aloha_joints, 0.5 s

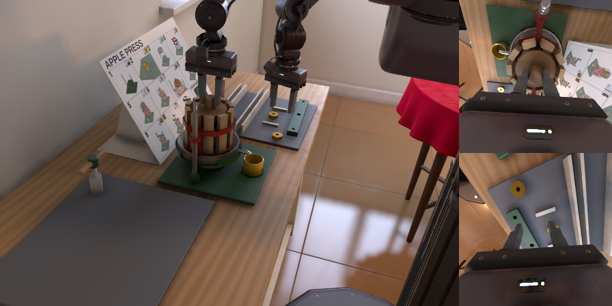R joints 82 60 -122 102 -52 -12 52, 391 -306 84, 0 1 -100, 98 -21 0, 50. L joints 92 0 -113 71 -68 9 79, 501 -35 195, 0 0 -100, 99 11 0, 27. Torso joints 825. Base. Camera 99 827 663, 31 -78 -55, -92 -40 5
[1.613, -0.002, -1.979, 1.246, -1.189, 0.165, 1.381, 0.24, 1.435, 1.040, -2.130, 1.789, -0.913, -0.203, 0.916, 0.46, 0.825, 0.000, 0.000, 0.000]

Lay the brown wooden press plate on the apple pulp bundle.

[1.589, -0.011, -1.992, 1.220, -1.173, 0.157, 1.369, 0.20, 1.435, 1.039, -2.130, 1.788, -0.913, -0.203, 0.916, 0.46, 0.825, 0.000, 0.000, 0.000]
